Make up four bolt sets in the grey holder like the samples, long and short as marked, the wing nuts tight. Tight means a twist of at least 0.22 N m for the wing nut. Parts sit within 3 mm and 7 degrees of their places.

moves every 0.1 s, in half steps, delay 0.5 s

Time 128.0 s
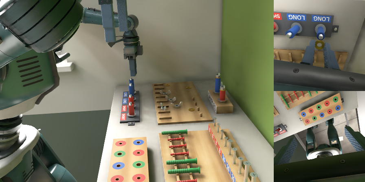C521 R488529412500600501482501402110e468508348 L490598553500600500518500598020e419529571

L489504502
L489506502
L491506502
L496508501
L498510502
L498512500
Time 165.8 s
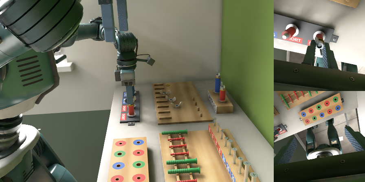C521 R488529412500600501482501402110e468508348 L487606497500600500481500402017e457548565

hold
hold
L502500500500500500540
L502500500500500500540
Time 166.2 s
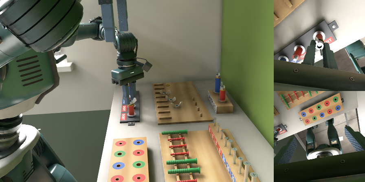C521 R488529412500600501482501402110e468508348 L487606497500600500417500444017e457548565

L500500500500500500540
L498500500500500498532
hold
L500500500500500500500
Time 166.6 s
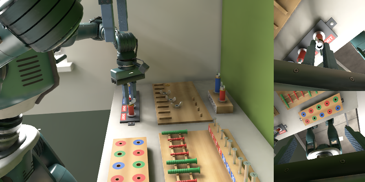C521 R488529412500600501482501402110e468508348 L487606497500600500414500450023e457548565

hold
hold
L500500500500492500500
L500500500500452500500
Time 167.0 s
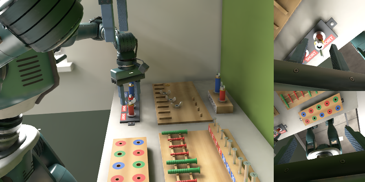C521 R488529412500600501482501402110e468508348 L487606497500600500414500450059e457548565

L500500500500410500500
L500500500500390500500
L500500500500386500500
L500500500500386500500
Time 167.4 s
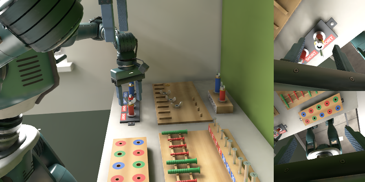C521 R488529412500600501482501402110e468508348 L487606497500600500415500448064e457548565

L500500500498386500500
L500500500498384500500e498496502
L500500500500384500500
L500500500500386500500
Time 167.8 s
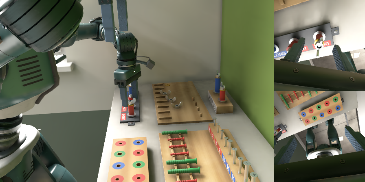C521 R488529412500600501482501402110e468508348 L487606497500600500472500404064e457549565

L500500500500384500500
L500500500500384500500
L500500500500384500500
L500500500498384500500
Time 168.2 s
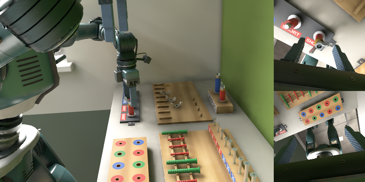C521 R488529412500600501482501402110e468508348 L487606497500600500553500415064e457548565

L500500500498384500500e498496502
L500500500500386500500
L500500500500386500500
L500500500500384500500
